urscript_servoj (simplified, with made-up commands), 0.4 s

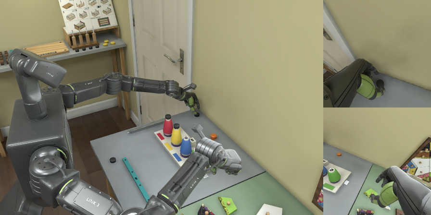R joints 83 52 -68 87 82 -65 31, 595 -236 195, -4 30 -95, 99 13 1, 23, tips 15 20 124, 15 73 125, 7 43 74, -10 40 66, -22 39 59. L joints 79 33 -91 45 55 -45 92, 743 357 38, 36 -28 -89, -60 -80 0, 25, tips 15 -19 125, 15 -75 126, 6 -43 74, -10 -40 66, -21 -39 60. Torso joints 360. Base. Camera 196 -945 978, 22 81 -55, 96 -28 -3
right: servoj([1.4440, 0.9117, -1.1886, 1.5098, 1.4347, -1.1328, 0.5424])
right: rq_move(193)
right: set_thumb([0.015, 0.020, 0.124])
right: set_index([0.015, 0.073, 0.125])
right: set_middle([0.007, 0.043, 0.074])
right: set_ring([-0.010, 0.040, 0.066])
right: set_little([-0.022, 0.039, 0.059])
left: servoj([1.3841, 0.5778, -1.5964, 0.7856, 0.9585, -0.7791, 1.5984])
left: rq_move(188)
left: set_thumb([0.015, -0.019, 0.125])
left: set_index([0.015, -0.075, 0.126])
left: set_middle([0.006, -0.043, 0.074])
left: set_ring([-0.010, -0.040, 0.066])
left: set_little([-0.021, -0.039, 0.060])
set_torso([0.360])
set_base([0.000, 0.000, 0.0000])

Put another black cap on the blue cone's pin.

right: rq_move(192)
right: set_thumb([0.016, 0.020, 0.124])
right: set_little([-0.021, 0.039, 0.060])
left: servoj([1.3652, 0.5724, -1.5923, 0.7763, 0.9514, -0.7611, 1.6086])
left: rq_move(187)
left: set_thumb([0.016, -0.018, 0.125])
left: set_middle([0.007, -0.043, 0.074])
set_base([0.000, 0.000, 0.0003])
